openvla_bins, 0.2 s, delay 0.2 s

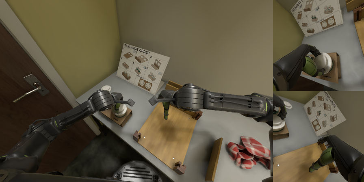R 135 80 503, 0 68 73, -6 -73 68, 96, tips 15 -12 123, 24 105 124, 6 106 125, -10 40 66, -22 39 60. L -102 93 582, -1 68 73, -8 73 -68, 52, tips 15 -11 124, 24 -78 126, 6 -78 125, -10 -42 58, -22 -41 52. Base. Camera 1411, 0 -68 -74

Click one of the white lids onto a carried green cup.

128 128 128 128 128 128 255 128 128 128 128 128 128 128 128 128 128 128 128 128 128 128 128 128 128 128 128 128 98 128 128 128 128 128 128 128 128 128 128 128 128 128 128 128 128 128 128
